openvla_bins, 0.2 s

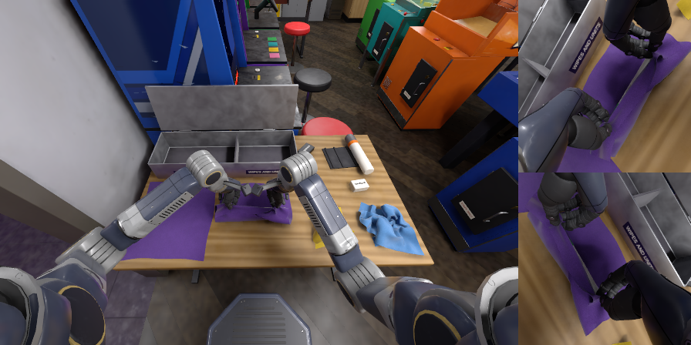R 61 113 664, 14 82 55, -41 -46 79, 0, tips 13 51 120, 22 57 125, 4 56 124, -12 52 122, -28 54 109. L -98 114 665, -14 82 55, -39 46 -79, 0, tips 16 -46 122, 21 -58 126, 4 -54 124, -13 -51 121, -27 -53 109. Base. Head 0 52. Camera 659, 0 -61 -79

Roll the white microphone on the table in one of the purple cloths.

128 123 135 125 131 126 0 128 128 128 128 128 128 128 128 128 128 128 128 128 128 128 128 124 135 122 126 130 0 128 128 128 128 128 128 128 128 128 128 128 128 128 128 128 128 128 128 128 128
